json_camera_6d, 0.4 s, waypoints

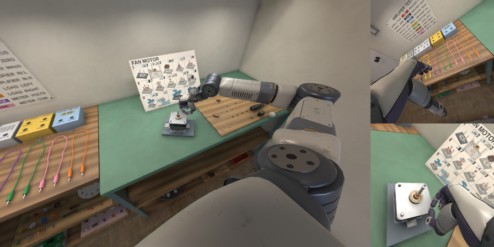R 2 -54 667, -8 74 67, -75 -49 44, 0, tips 18 35 106, 19 55 109, 6 43 71, -10 41 64, -21 39 58. L -518 190 130, 0 69 73, 59 59 -55, 96, tips 15 12 123, 21 -106 124, 4 -106 125, -13 -107 122, -28 -104 102. Base. Camera 529, 0 -69 -73
{"right": {"position": [0.002, -0.054, 0.667], "rotation": [-0.655, 0.470, -0.592, -0.751, -0.489, 0.443], "gripper": 0.000, "thumb": [0.018, 0.035, 0.106], "index": [0.019, 0.055, 0.109], "middle": [0.006, 0.043, 0.071], "ring": [-0.010, 0.041, 0.064], "little": [-0.021, 0.039, 0.058]}, "left": {"position": [-0.518, 0.190, 0.130], "rotation": [0.807, -0.430, 0.404, 0.590, 0.587, -0.554], "gripper": 0.096, "thumb": [0.015, 0.012, 0.123], "index": [0.021, -0.106, 0.124], "middle": [0.004, -0.106, 0.125], "ring": [-0.013, -0.107, 0.122], "little": [-0.028, -0.104, 0.102]}, "base": [0.000, 0.000, 0.000]}

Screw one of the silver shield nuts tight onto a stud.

{"right": {"position": [0.003, -0.052, 0.668], "rotation": [-0.892, 0.252, -0.374, -0.445, -0.630, 0.637], "gripper": 0.000, "thumb": [0.018, 0.042, 0.103], "index": [0.021, 0.048, 0.104], "middle": [0.006, 0.043, 0.069], "ring": [-0.010, 0.042, 0.061], "little": [-0.021, 0.040, 0.056]}, "left": {"position": [-0.518, 0.190, 0.130], "rotation": [0.807, -0.430, 0.404, 0.590, 0.587, -0.554], "gripper": 0.096, "thumb": [0.015, 0.012, 0.123], "index": [0.021, -0.106, 0.124], "middle": [0.004, -0.106, 0.125], "ring": [-0.013, -0.107, 0.122], "little": [-0.028, -0.104, 0.102]}, "base": [0.000, 0.000, 0.000]}
